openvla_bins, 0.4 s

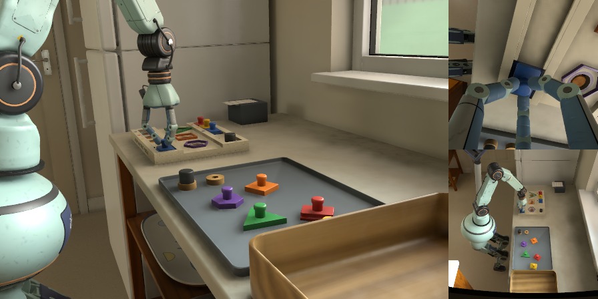R -161 -28 1155, 4 97 25, 98 -8 17, 15, tips 0 -14 146, 14 8 146, -14 9 146. Base. Camera 321, -5 -96 -26

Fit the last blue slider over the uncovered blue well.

121 124 145 128 128 128 0 128 130 127 126 127 127 130 127 127 128 128 128
